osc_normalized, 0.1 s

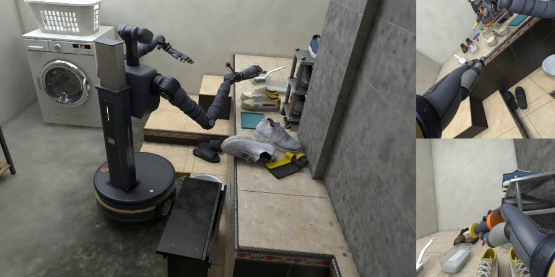R 665 -510 891, 92 -23 -31, 5 -71 70, 11, tips 14 33 124, 24 64 126, 6 54 124, -10 43 56, -22 41 51. L 605 65 816, 6 -19 -98, -32 93 -20, 30, tips 56 -104 74, 27 -144 97, 4 -153 102, -18 -145 97, -40 -123 85. Base. Camera -1216 -1140 1564, 76 39 -53, 48 -87 6

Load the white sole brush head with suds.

[0.000, 0.000, 0.000, 0.000, 0.000, 0.000, 1.00, 0.000, 0.000, 0.000, 0.000, 0.000, 0.000, 0.000, 0.000, 0.000, 0.000, 0.000, 0.000, 0.000, 0.000, 0.000, 0.000, 0.000, 0.000, 0.000, 0.000, 0.000, 0.38, 0.000, 0.000, 0.000, 0.000, 0.000, 0.000, 0.000, 0.000, 0.000, 0.000, 0.000, 0.000, 0.000, 0.000, 0.000, 0.036, 0.000, -0.006]
